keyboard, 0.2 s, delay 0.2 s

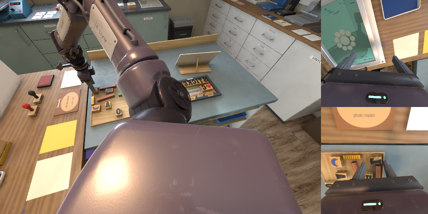R -383 504 523, 0 100 -1, -36 1 93, 52. L -455 387 -106, 0 100 0, 9 0 100, 110. Base. Head -85 53. Camera 1423, 0 80 60, 100 -1 0

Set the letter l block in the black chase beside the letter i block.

-
